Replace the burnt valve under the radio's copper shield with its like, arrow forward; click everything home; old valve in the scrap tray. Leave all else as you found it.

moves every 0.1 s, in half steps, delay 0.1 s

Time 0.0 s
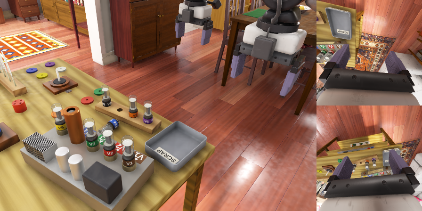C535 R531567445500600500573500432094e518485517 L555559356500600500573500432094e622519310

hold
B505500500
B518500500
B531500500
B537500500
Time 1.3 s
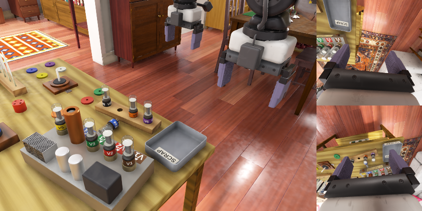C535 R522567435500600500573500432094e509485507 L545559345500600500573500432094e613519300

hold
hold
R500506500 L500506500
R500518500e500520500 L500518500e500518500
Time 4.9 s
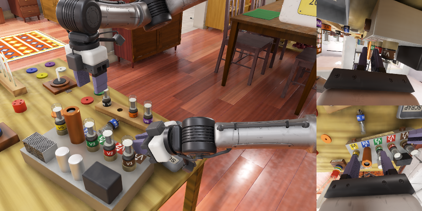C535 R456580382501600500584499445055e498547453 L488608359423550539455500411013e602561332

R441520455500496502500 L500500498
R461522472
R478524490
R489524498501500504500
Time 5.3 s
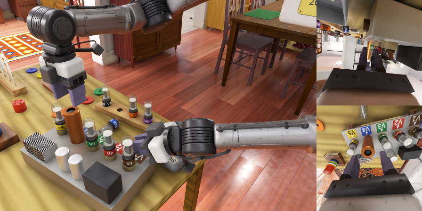C535 R446584373501600500585499447055e497544436 L488608359423550539455500411013e602562333

R496522501
R498516500
hold
R500504502
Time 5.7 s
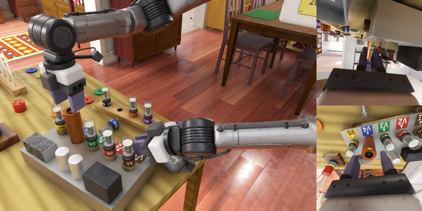C535 R445587373500600500585500447055e498545435 L488608359423550539455500411013e602562333

hold
hold
hold
R500510500 L500512500
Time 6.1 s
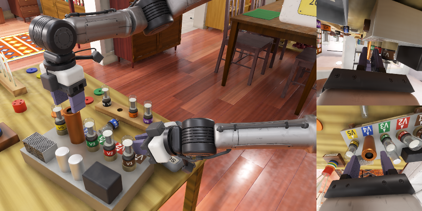C535 R445588373500600500585500447055e498545435 L488608359423550539455500411013e602562333

R500524500 L500524500
R500540500 L503532504
R500548500 L503530506
R500548500 L505528503
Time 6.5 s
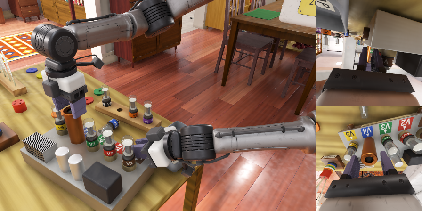C535 R445593373500600500585500447055e499546435 L488613359423550539455500411013e601563336

R500542500 L505528503
R502536502 L511530504
R507528503
R507516503
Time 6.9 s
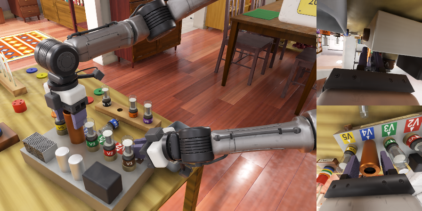C535 R444601373500600500585500447055e500549433 L487613360422548540455500411013e601565338

R504506501
hold
R504502501500500500479
R506502501
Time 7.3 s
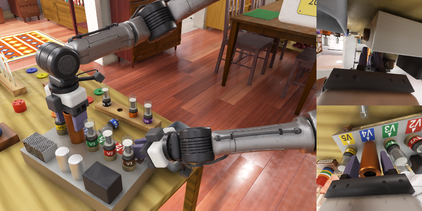C535 R444602373500600500585500447055e501550432 L487613360422548540455500411013e601565338

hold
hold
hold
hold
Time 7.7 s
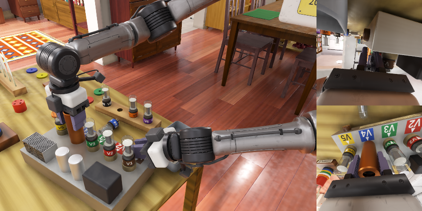C535 R444602373500600500585500447041e501550433 L487613360422548540455500411013e601565338

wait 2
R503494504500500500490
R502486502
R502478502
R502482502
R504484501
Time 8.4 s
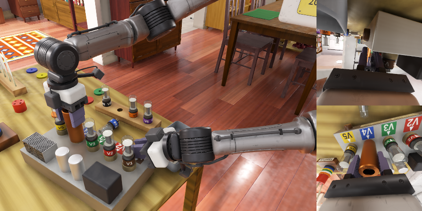C535 R444599373499600500585500447042e500549433 L487613360422548540455500411013e601565338

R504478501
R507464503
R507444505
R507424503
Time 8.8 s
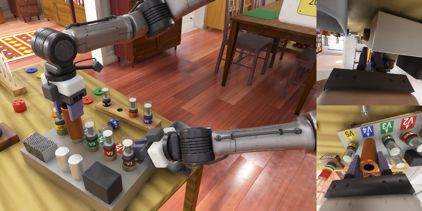C535 R444593373499600500585500447042e499547434 L487613360422548540455500411013e601565338

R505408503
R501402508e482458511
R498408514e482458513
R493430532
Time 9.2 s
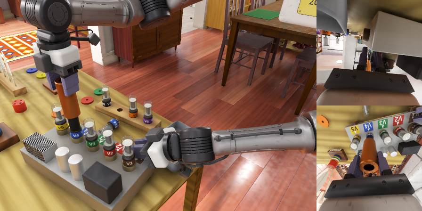C535 R444573374499600500585501447041e496541436 L487613360422548540455500411013e601565338

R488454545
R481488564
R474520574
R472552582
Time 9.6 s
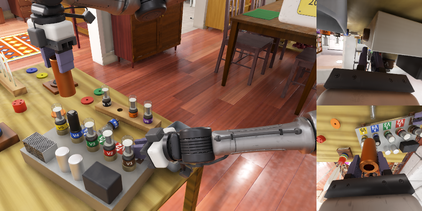C535 R440566384499600500585500447041e494536443 L487613360422548540455500411013e601565338

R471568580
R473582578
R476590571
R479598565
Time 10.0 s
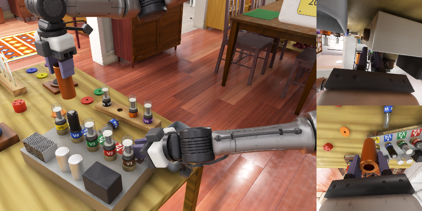C535 R433580400500600500585500447041e495540453 L487613360422548540455500411013e602565338

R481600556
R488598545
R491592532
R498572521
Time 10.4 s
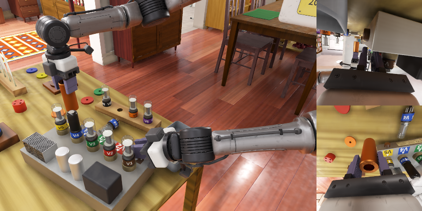C535 R429599410500600500585500447041e497545455 L487613360422548540455500411013e601565338

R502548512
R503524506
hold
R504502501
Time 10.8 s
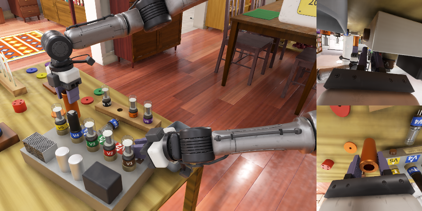C535 R428608412500600500585500447041e498548453 L487613360422548540455500411013e601565338

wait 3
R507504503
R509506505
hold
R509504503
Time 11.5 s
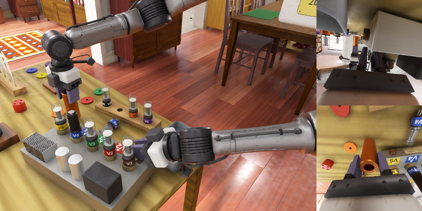C535 R428608412499600500585500447041e498548453 L487613360422548540455500411013e601565338

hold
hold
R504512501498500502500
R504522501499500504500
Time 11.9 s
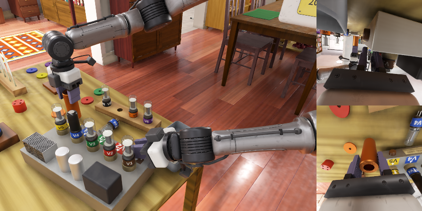C535 R429608412499600500585500447041e499549454 L487613360422548540455500411013e601565338

R505524503
R504520501500500502514
R504512501
hold
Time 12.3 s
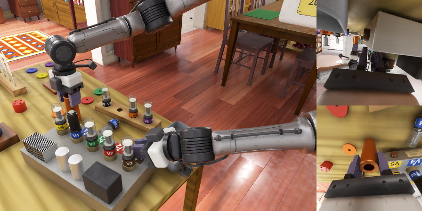C535 R428612412497600499585502447041e499550454 L487613360422548540455500411013e601565338

hold
hold
R505504503
hold
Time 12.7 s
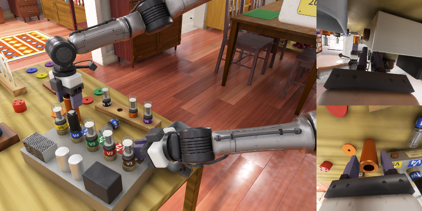C535 R428612412497600499585502447055e499550454 L487613360422548540455500411013e601565338

hold
hold
R506488501
R506472501
R505454503
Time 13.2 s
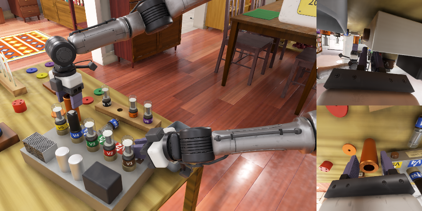C535 R428611412497600499585502447055e499550454 L487613360422548540455500411013e601565338

R508444497502500498497
R515440481507500495500e487472496
R524448461512500490500
R534452439516500487500
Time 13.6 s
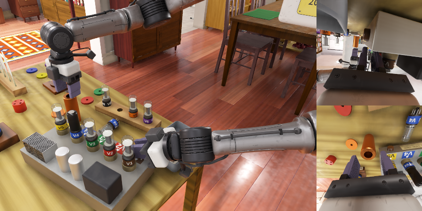C535 R429600411498600501585502447055e498546456 L487613360422548540455500411013e601565338

R542456426520500484493
R544458417522500484500
R544460415522500484500
R544466415522500486500
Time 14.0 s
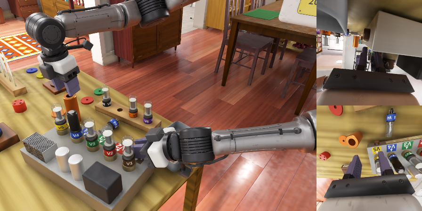C535 R436590396508599514585501447045e496542442 L487613360422548540455500411013e601565338

R543474421520500486500
R537486433516500489500
R529496446512500490500
R521510468509500494500
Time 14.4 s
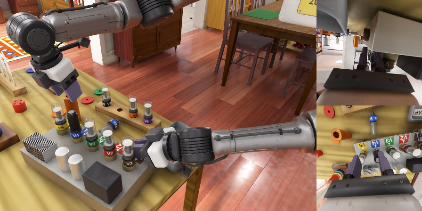C535 R443584380517595527585500447045e498536421 L487613360422548540455500411013e601565338

R513520483506500497500
R508526497
R506522501
R505514503
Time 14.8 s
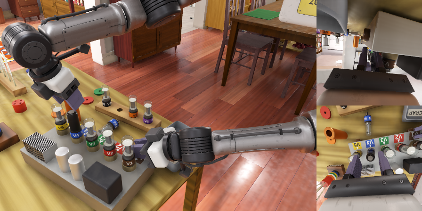C535 R446586375520593532585500447045e501532410 L487613360422548540455500411013e601565338

hold
hold
R504512499492500503500
R504522499485500509500
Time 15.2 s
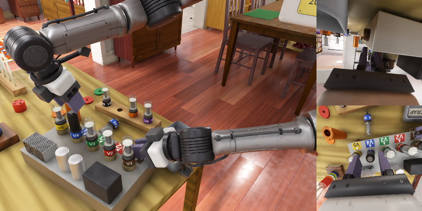C535 R446588375519593531585500447045e501534411 L487613360422548540455500411013e601565338

R503540504483500509500
R505550503485500509500
R506554499
R504550501
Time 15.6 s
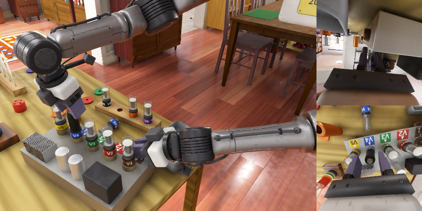C535 R445594374514597522585500447045e500540418 L487613360422548540455500411013e601565338

R504540501
R505530503
R506518501
hold
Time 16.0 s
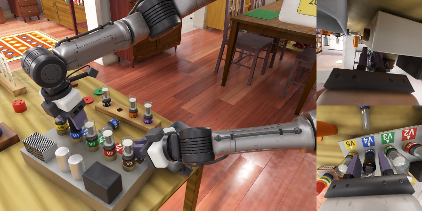C535 R445602374513597521585500447045e502542416 L487613360422548540455500411013e601565338

hold
R504502501500500500474
hold
hold
hold
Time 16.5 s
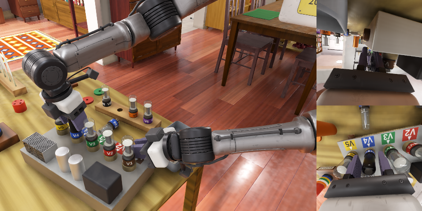C535 R446603374513597521585500447045e502542415 L487613360422548540455500411013e601565338

hold
hold
hold
hold
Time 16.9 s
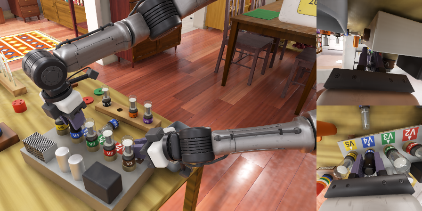C535 R445603374513597521585500447028e502542415 L487613360422548540455500411013e601565338

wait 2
R504496501
R504490501
R504486501
R504484501
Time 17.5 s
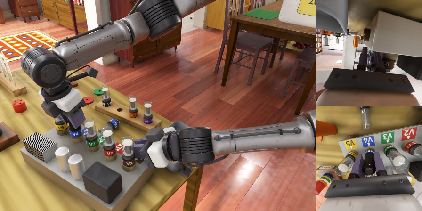C535 R445601374513597521585500447027e502542416 L487613360422548540455500411013e601565338

R502484500
R502484500 L512528498
R507478503 L511516496
R512474508498500500490 L509500494
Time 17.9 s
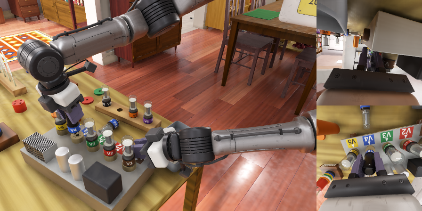C535 R445597374513597521585500447027e501541417 L487613360422548540455500411013e601565338

R519482517495502505500 L511478496501498492500e503478457
R526490522491502508500e489530587 L514458500502496487500e505464436
R535496526486502511500 L528454499505492481500e516468430
R543498525484504513500 L543464501506488475500e526482441
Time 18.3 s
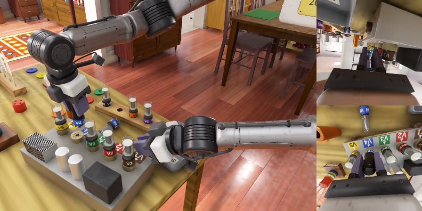C535 R449593377509598516584502446027e499545429 L490608359425553538457503410013e602561330

R552502528482504515500 L555470503509486470500
R567508525477504520500 L572466504510480462500
R585510524470506524500 L590456503510474456500
R600516517468508526500 L602454502510468452500
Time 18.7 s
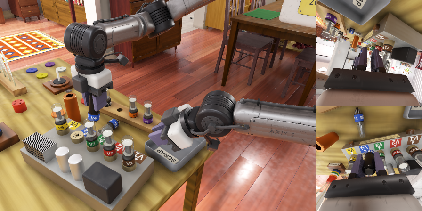C535 R461593382495600501582505444027e500552451 L503600360435568533471517406013e608558318

R606520512466508526500 L608456503507466450500
R604522502466506526500 L608456501506464450500
R601522499466506524500 L608458503504462451500
R603526494466506524500 L608460503502460451500e513476471
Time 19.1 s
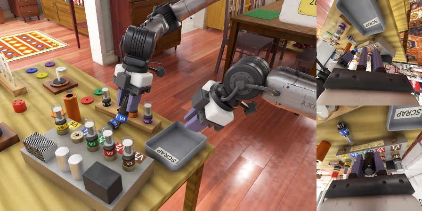C535 R483597384476595479578506438027e508558472 L525591360454586522502526404013e615555308

R605528494464506525500 L611460505498460454500
R604530490464504525500 L612460503494458454500
R600532489466504524500 L612462505492458457500e502470479
R587532489467504522500 L604470504491460461500e501474484
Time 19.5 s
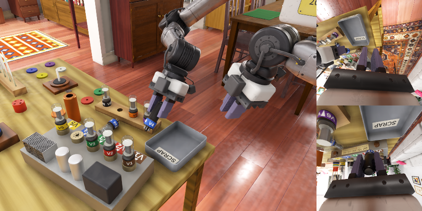C535 R504602383459581458575503434027e518566483 L547582361478597510538518409013e618550303

R575532489471504519500 L594478502490464465500e501474484
R554528493478504516500 L570488504493474473500e500480488
R532522494486502511500 L545496502495484483500e496478490
R514512498 L523502502498492490500e497486494
